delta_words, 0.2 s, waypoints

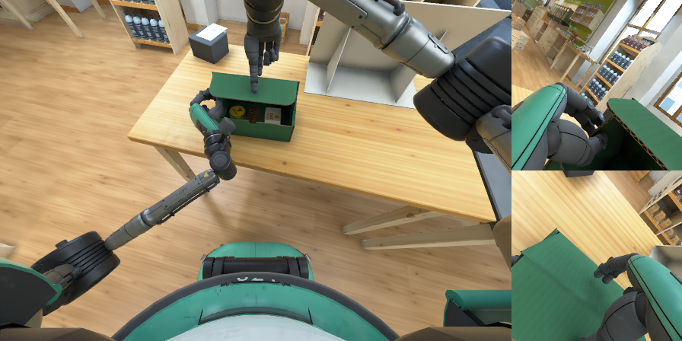R 0 283 401, -1 97 -25, 5 25 97, 88, tips 15 -5 124, 24 98 125, 6 98 125, -10 40 66, -21 39 59. L -113 340 403, 27 13 95, 92 26 -30, 0, tips 16 -41 123, 23 -56 125, 5 -53 123, -10 -43 56, -22 -42 51. Base. Head 0 50. Camera 457, 0 90 44, 100 0 0

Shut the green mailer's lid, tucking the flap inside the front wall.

R right 3 down 15 near 11 tipaway 4 cw 5 close 8t500508501i500496501m500496500r500500499l500500499 L down 3 away 1 tipnear 1 open 1t496485494i499511495m500502499r500500500l501501501 B500500500 E501500
